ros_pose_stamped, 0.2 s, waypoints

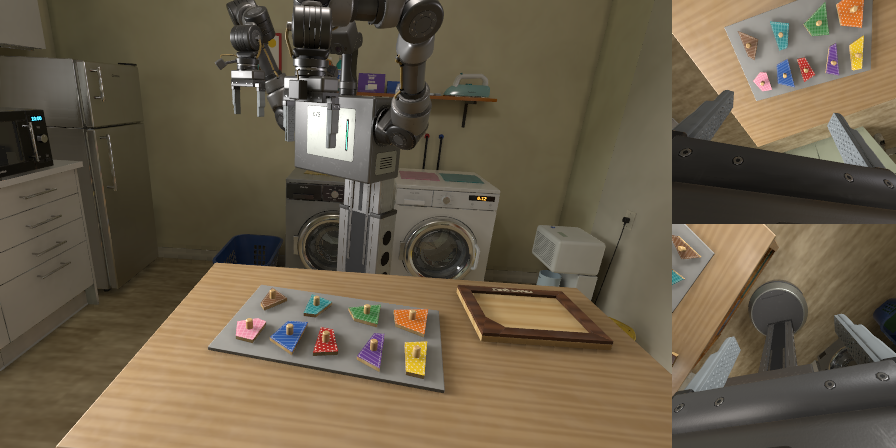R 360 -140 473, 0 0 -100, 0 -100 0, 110. L 547 318 449, 0 0 -100, 0 100 0, 110. Base. Camera 1127 900 543, -72 -62 -32, -66 75 5
right_pose: {position: {x: 0.3599, y: -0.1400, z: 0.4733}, orientation: {x: -1.000, y: 0.000, z: 0.000, w: 0.000}}
right_gripper: {position: 0.1100}
left_pose: {position: {x: 0.5467, y: 0.3184, z: 0.4490}, orientation: {x: 0.000, y: -1.000, z: 0.000, w: 0.001}}
left_gripper: {position: 0.1100}
base: {forward: 0.0000, left: 0.0000, turn_left: 0.000}

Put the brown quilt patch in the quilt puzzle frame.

right_pose: {position: {x: 0.3601, y: -0.1400, z: 0.4733}, orientation: {x: -1.000, y: -0.001, z: 0.000, w: 0.000}}
left_pose: {position: {x: 0.5466, y: 0.3142, z: 0.4380}, orientation: {x: -0.016, y: -1.000, z: 0.000, w: 0.001}}
left_gripper: {position: 0.0700}
base: {forward: 0.0000, left: 0.0000, turn_left: -0.001}
